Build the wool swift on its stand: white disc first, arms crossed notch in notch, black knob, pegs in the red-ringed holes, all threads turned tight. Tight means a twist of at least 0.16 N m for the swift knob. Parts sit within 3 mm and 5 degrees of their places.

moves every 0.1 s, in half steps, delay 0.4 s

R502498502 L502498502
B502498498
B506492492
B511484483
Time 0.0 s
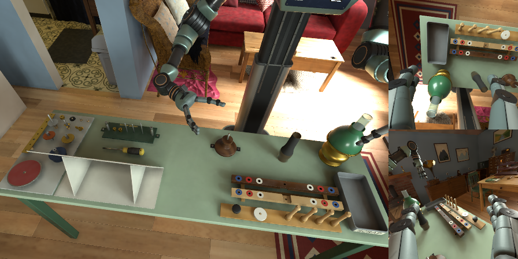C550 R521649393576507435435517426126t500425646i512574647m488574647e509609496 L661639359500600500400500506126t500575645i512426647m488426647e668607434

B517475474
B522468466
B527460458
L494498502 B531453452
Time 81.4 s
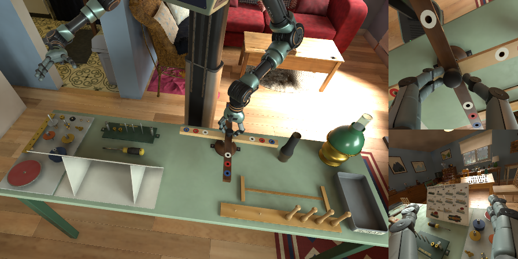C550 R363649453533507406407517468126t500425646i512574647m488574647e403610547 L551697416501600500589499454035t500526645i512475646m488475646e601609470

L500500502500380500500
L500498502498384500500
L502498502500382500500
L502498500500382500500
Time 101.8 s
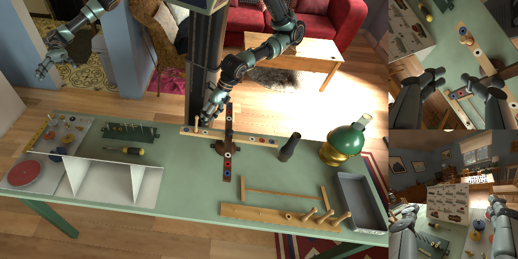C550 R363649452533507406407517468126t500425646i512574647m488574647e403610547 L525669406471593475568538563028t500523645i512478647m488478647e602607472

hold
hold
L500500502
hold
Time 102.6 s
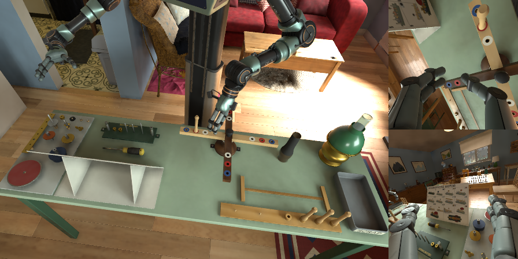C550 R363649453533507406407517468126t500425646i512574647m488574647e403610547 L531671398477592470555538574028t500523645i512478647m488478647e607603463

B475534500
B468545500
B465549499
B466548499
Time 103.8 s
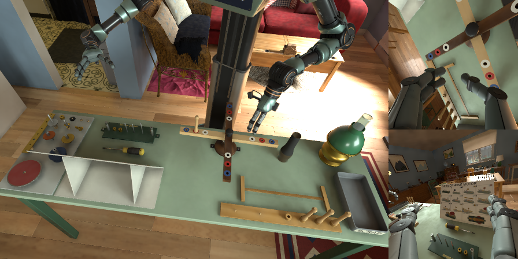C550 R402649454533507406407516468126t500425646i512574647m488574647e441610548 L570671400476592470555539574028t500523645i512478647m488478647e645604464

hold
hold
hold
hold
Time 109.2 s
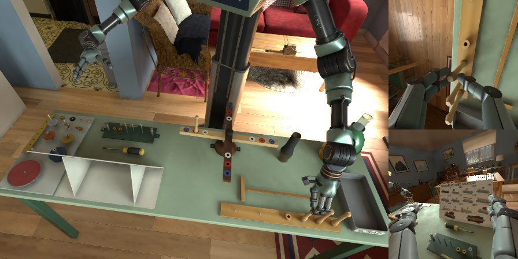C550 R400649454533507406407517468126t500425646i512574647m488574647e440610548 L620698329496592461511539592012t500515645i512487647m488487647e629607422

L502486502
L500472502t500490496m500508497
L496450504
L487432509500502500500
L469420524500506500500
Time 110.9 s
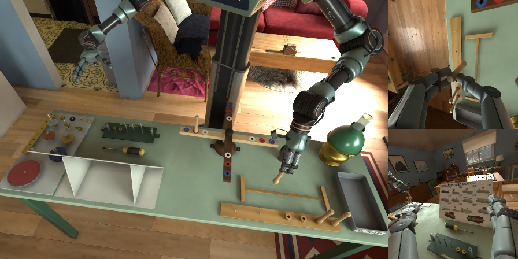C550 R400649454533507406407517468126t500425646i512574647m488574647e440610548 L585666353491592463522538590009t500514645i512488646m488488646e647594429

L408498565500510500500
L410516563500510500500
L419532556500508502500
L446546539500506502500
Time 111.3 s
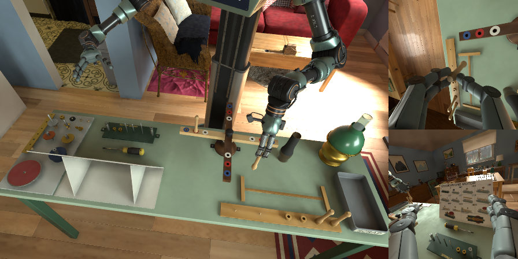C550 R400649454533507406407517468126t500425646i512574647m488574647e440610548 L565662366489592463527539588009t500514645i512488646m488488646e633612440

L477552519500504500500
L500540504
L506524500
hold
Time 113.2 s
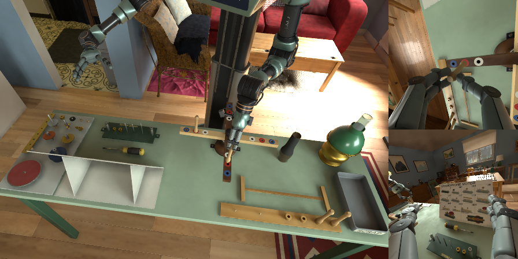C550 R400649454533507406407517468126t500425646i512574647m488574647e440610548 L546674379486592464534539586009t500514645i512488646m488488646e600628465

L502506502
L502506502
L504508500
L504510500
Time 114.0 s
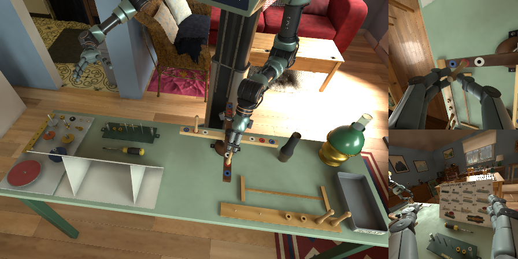C550 R400649454533507406407517468126t500425646i512574647m488574647e440610548 L546677378486592464534539586009t500514645i512488646m488488646e601628464

hold
L502502502
L502500500
hold
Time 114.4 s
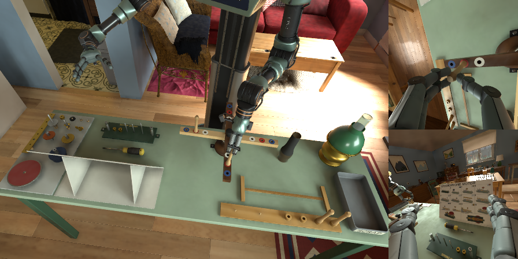C550 R400649454533507406407517468126t500425646i512574647m488574647e440610548 L547679378486592464534539586009t500514645i512488646m488488646e601628464

hold
hold
hold
L504498500
hold
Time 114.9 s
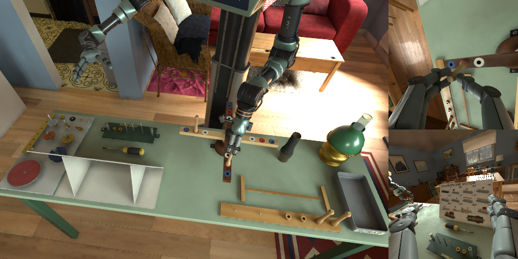C550 R400649454533507406407517468126t500425646i512574647m488574647e440610548 L547680378486592464534539586009t500514645i512488646m488488646e601628464

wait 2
Lt500496499i500504499m500503499
Lt500501500i500499500m500499500
L504496502t500502500i500498500m500498500
Lt500503500i500497500m500497500
L502490500t500503500i500496500m500496500
L502480500t500507500i500492500m500492500
L506460496500498500500
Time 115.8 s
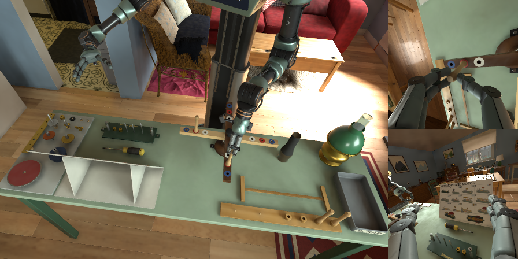C550 R400649454533507406407517468126t500425646i512574647m488574647e440610548 L547680378486592464534539586010t500515645i512487646m488488646e601628464

L512442493500494500500
L535436480500486500500m500497500
L564446465500478500500
L587462451502476500500
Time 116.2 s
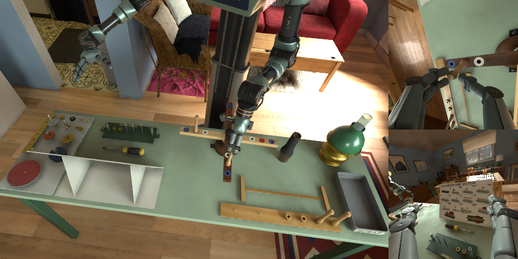C550 R400649454533507406407517468126t500425646i512574647m488574647e440610548 L547678378486592464534539586019t500519645i512483646m488483646e601628464

L593478447502476500500
L597490443500478500500
L595496447500478500500
L595500447500478500500
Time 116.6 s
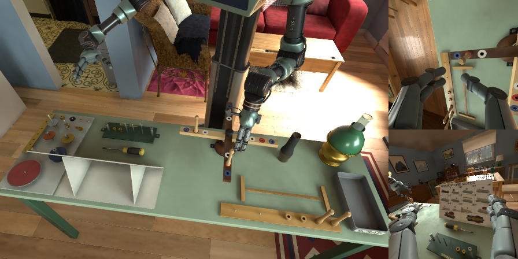C550 R400650454533507406407517468126t500425646i512574647m488574647e440610548 L553667375490592463526539588028t500523645i512478646m488478646e610626456

L593502447500480500500
L595508445500480500500
L593512447500480500500
L593514447500480500500
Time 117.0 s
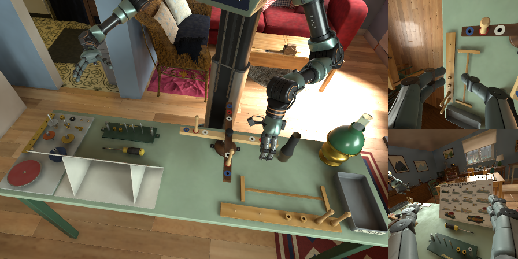C550 R401649454533507406407517468126t500425646i512574647m488574647e440610548 L573664363496593462511538592028t500523645i512478646m488477646e634611439

L593516447500480500500
L591520449500480500500
L593524447500480500500
L591528449500480500500
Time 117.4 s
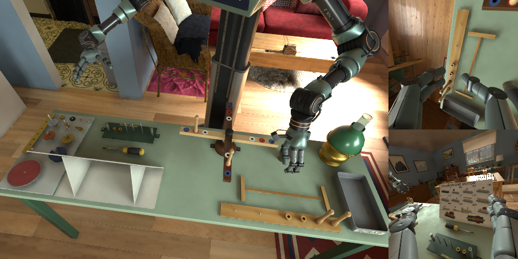C550 R400649454533507406407517468126t500425646i512574647m488574647e440610548 L592666352501593462498538593028t500523645i512478646m488477646e646593428

L591532449500478500500
L585542453500478500500
L579550454498478500500
L562556467498480500500
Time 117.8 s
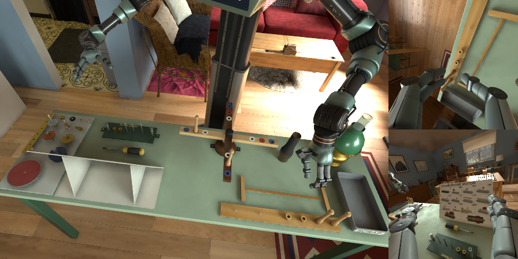C550 R400649454533507406407517468126t500425646i512574647m488574647e440610548 L611670341506593464485537592028t500523645i512478646m488477646e649587424

L537554480500484498500
L517542491500490498500
L504524498
L502510504
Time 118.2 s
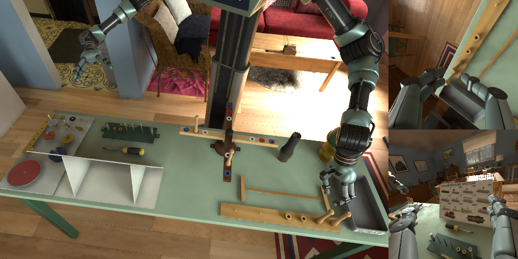C550 R401649454533507406407517468126t500425646i512574647m488574647e440610548 L629679330511593465470537588029t500523645i512478646m488477646e642594422

L502502504
hold
hold
hold
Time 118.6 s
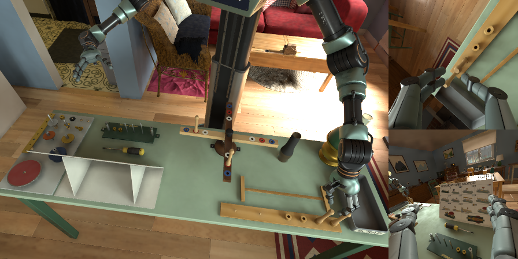C550 R400649454533507406407517468126t500425646i512574647m488574647e440610549 L634688327514593467463536586029t500523645i512478646m488477646e634602420

L500508500
L500524502
L500534502
L502536502
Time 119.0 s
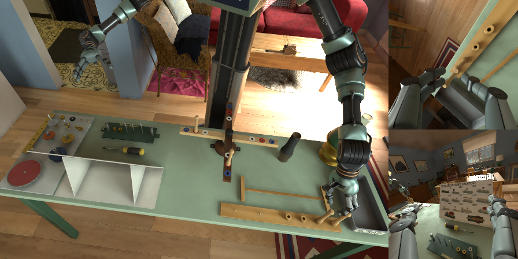C550 R400649454533507406407517468126t500425646i512574647m488574647e440610549 L634689328515593466463537586029t500523645i512478646m488477646e634602420

L502532500
L502524502
L500510502
hold
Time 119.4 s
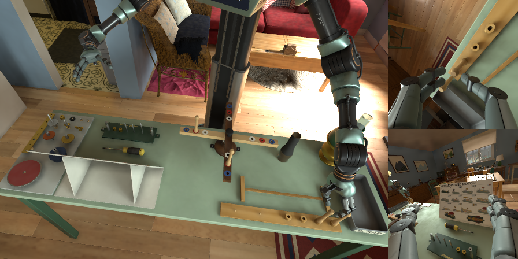C550 R400649454533507406407517468126t500425646i512574647m488574647e440610548 L634694328515593466463537586029t500523645i512478646m488477646e630604419

L500498502
hold
hold
Lt500496500i500504500m500504500
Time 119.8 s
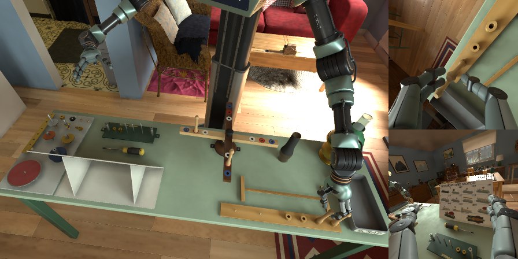C550 R400649454533507406407517468126t500425646i512574647m488574647e440610549 L634698327515593466463537586029t500523645i512478646m488477646e626606418

hold
Lt500496500i500504500m500504500
Lt500496500i500504500m500504500
Lt500496500i500504500m500504500
Lt500496500i500504500m500504500
Lt500496500i500504500m500504500
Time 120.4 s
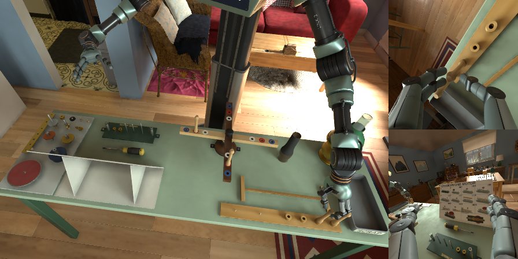C550 R400649454533507406407517468126t500425646i512574647m488574647e440610549 L634698328515593466463537586022t500520645i512481646m488480646e626607418

Lt500496500i500504500m500504500
Lt500501500i500504500m500505500
Lt500498499i500501499m500501499
Lt500494497i500504498m500504498
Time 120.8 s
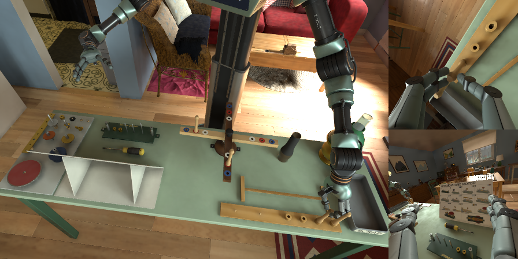C550 R400649454533507406407517468126t500425646i512574647m488574647e440610549 L634698328515593466463537586013t500515645i512485646m488485646e626607418

Lt500489496i500507497m500506497
L502492502m500507497
L500480502
L498460508500498500500
L493442518500496500500
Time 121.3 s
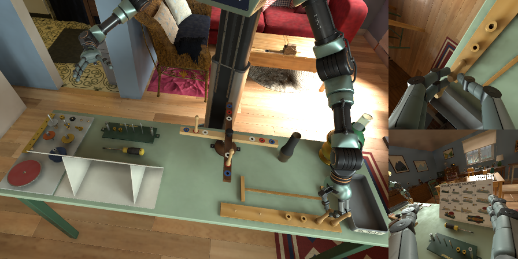C550 R400649454533507406407517468126t500425646i512574647m488574647e440610549 L634698328515593466463537586011t500515645i512487646m488487646e626607418

L480438541500494500500
L464440570500492500500
L453450590500492500500
L449456597500492502500
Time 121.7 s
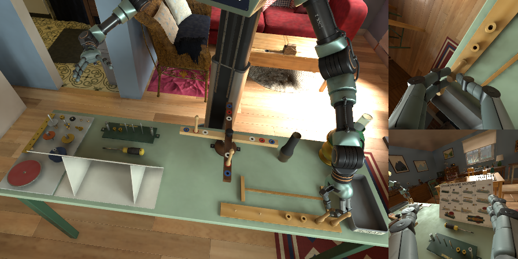C550 R400649454533507406407517468126t500425646i512574647m488574647e440610549 L634694328515593466463537585008t500513645i512488646m488487646e630605419

L447462597500492502500
L446466599502492500500
L447470597502492500500
L446470599500492500500
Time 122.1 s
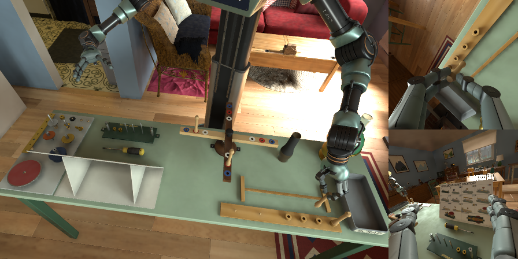C550 R401649454533507406407517468126t500425646i512574647m488574647e440610548 L628683340517593467459537583008t500513645i512488646m488487646e644595427

L446472601500492502500
L448474601502494502500
L448476599502494500500
L446476599500492500500
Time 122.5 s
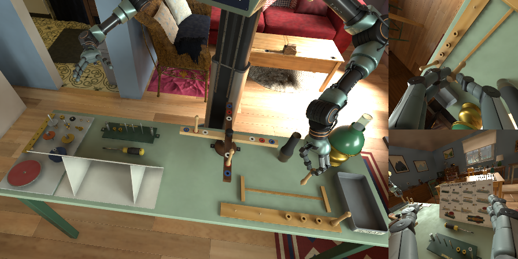C550 R400649454533507406407517468126t500425646i512574647m488574647e440610548 L617676359519593468455537581008t500513645i512488646m488487646e653583429

L446480601500492500500
L448484599500492500500
L449488597500492500500
L455490588498494496500
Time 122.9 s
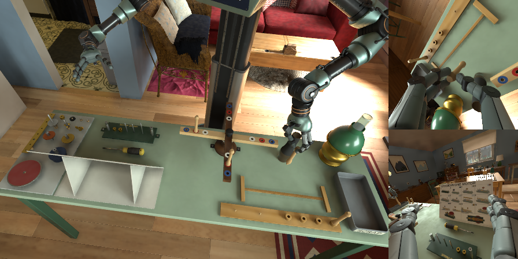C550 R400649454533507406407517468126t500425646i512574647m488574647e440610548 L606671380520593469451537579008t500513645i512488646m488487646e656581433

L458510580500492498500
L469532558502490502500
L482538529
L498530508
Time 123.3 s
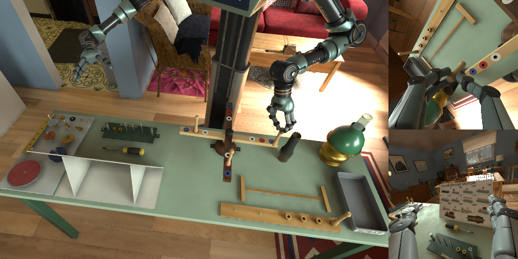C550 R400649454533507406407517468126t500425646i512574647m488574647e440610548 L594667400521593469446537576008t500513645i512488646m488487646e647601461

L502516498
hold
L502500500
hold
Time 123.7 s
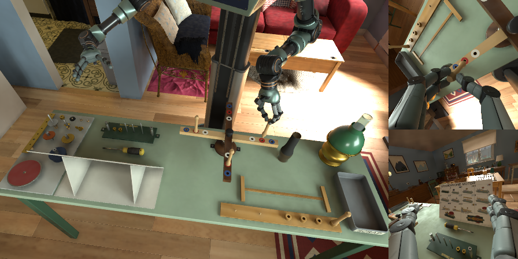C550 R400650455533507406407517468126t500425646i512574647m488574647e440610548 L588672412523593471443537573008t500513645i512488646m488487646e626611488

hold
hold
hold
hold
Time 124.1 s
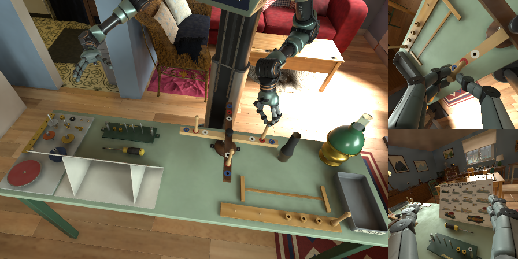C550 R401649454533507406407517468126t500425646i512574647m488574647e440610548 L588674412523593471442537573008t500513645i512488646m488487646e625611489

hold
hold
L504500498
L506502494
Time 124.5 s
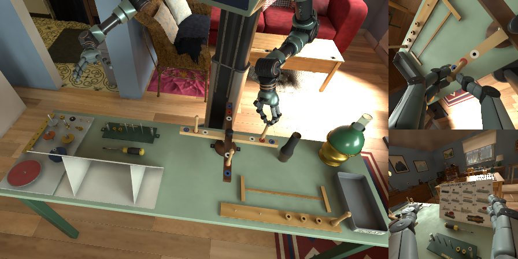C550 R400649454533507406407517468126t500425646i512574647m488574647e440610548 L588674412523593471442537573008t500513645i512488646m488487646e625611489

L506504494
L504508496
L502510500502500500500
L502510502
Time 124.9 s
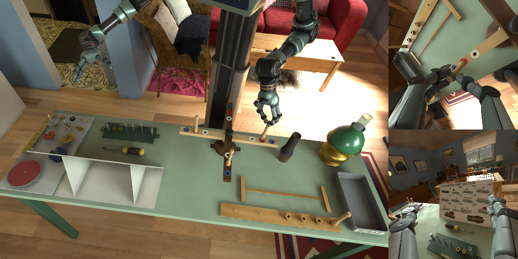C550 R400649454533507406407517468126t500425646i512574647m488574647e440610548 L588674412523593471442537573008t500513645i512488646m488487646e626611489

L502508502
L502506500
L502506500
L502510500
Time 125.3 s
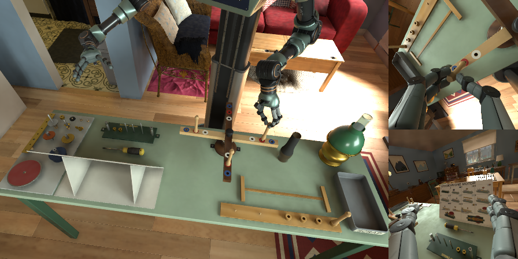C550 R400649454533507406407517468126t500425646i512574647m488574647e440610548 L588676411523593472442537573008t500513645i512488646m488487646e627611487

L502512502
L502510504
L504508508
L504508506
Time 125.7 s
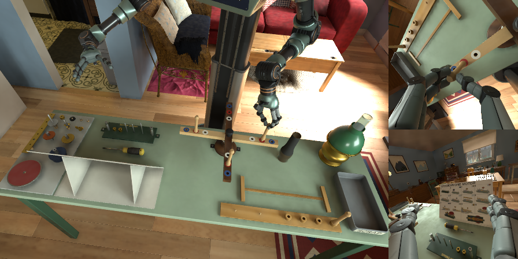C550 R400649454533507406407517468126t500425646i512574647m488574647e440610548 L588677411523593472442537573008t500513645i512488646m488487646e626612487

L502508502
L502504500
hold
hold
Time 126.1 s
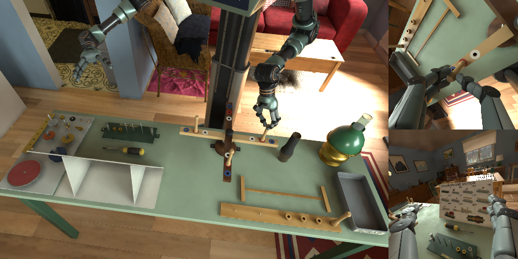C550 R400649454533507406407517468126t500425646i512574647m488574647e440610548 L589679412523593472442536573008t500513645i512488646m488487646e625612488

L502500500t500492497i500506498m500506498
Lt500497499i500502499m500502499
L502498500t500501500i500499500m500499500
Lt500502500i500498500m500498500
L502496500t500503500i500497500m500497500
